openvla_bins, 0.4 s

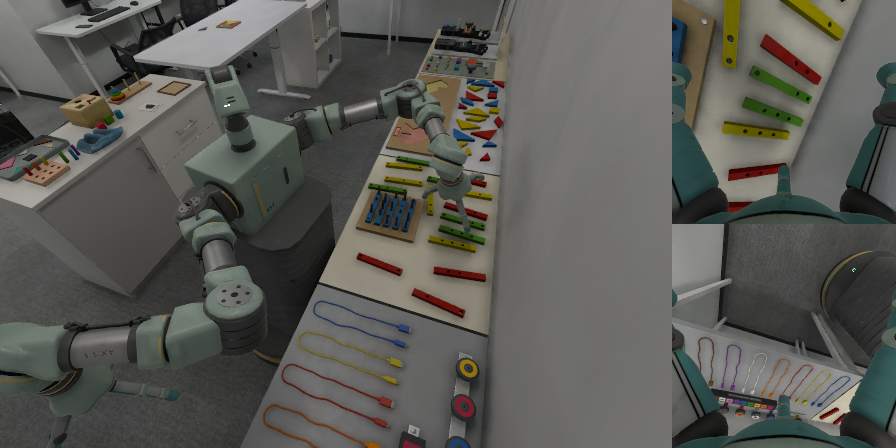R -410 331 593, 5 65 75, 49 -67 55, 142, tips 0 -108 127, 96 55 129, -96 55 129. L 381 -69 984, 42 39 82, 72 -69 -4, 142, tips 0 101 134, 88 -51 134, -88 -51 134. Base. Camera 838, -5 -66 -75

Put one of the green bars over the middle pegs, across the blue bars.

128 128 128 128 128 128 255 128 128 128 128 128 128 128 128 128 145 138 126 130 93 81 255 128 128 128 128 128 128 128 128 128 128 128 128
